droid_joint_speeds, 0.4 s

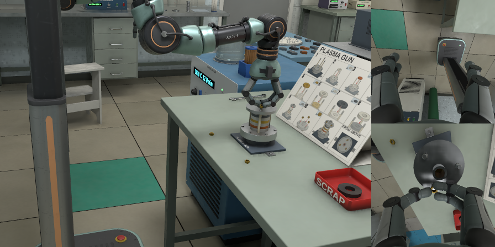R joints 13 15 86 15 -99 12, 484 -334 135, 0 0 -100, 98 -22 0, 2, tips 0 -11 129, 12 8 130, -12 9 131. L joints -23 31 139 30 -110 114, 276 291 225, 0 0 -100, 0 -100 0, 126, tips 0 75 145, 12 -74 147, -12 -74 147. Torso joints 945. Base. Camera -148 -1393 554, 32 87 -37, 94 -33 4

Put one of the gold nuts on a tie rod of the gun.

[0.00, -0.01, -0.05, -0.01, 0.05, -0.01, 1.00, 0.000, 0.000, 0.000, 0.000, 0.000, 0.000, 0.000, 0.000, 0.000, 0.00, -0.01, 0.00, -0.01, -0.01, -0.01, 0.00, 0.000, 0.000, 0.000, 0.000, 0.000, 0.000, 0.000, 0.000, 0.000, 0.000, 0.000, 0.000, 0.000]
